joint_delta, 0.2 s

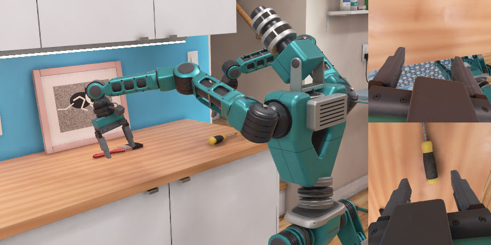R joints 128 26 -122 99 103 -70 144, 507 -123 114, 32 -8 -94, -93 -20 -30, 69. L joints 112 -3 116 59 58 100 120, 499 390 95, -20 -21 -96, -18 -95 25, 80. Torso joints 162. Camera -796 1299 523, 72 -66 -22, -69 -73 -3

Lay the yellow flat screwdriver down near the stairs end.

R505501505499506491498510
